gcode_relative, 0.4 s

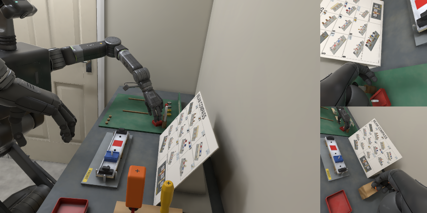R 518 -351 312, 0 0 -100, 64 77 0, 64, tips 14 7 124, 21 86 126, 4 87 125, -13 87 122, -27 89 109. L 563 298 63, 17 20 -97, -76 66 0, 53, tips 15 -12 125, 24 -81 126, 6 -81 125, -10 -41 66, -21 -39 60. Base. Camera 846 -651 593, -23 87 -43, 94 31 11

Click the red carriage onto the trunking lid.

T1 G91 G1 X0.3 Y0.0 Z-0.1 A0.0 B0.0 C0.0 S64.0
T2 G91 G1 X7.4 Y7.9 Z-26.1 A0.2 B-0.3 C0.5 S53.5
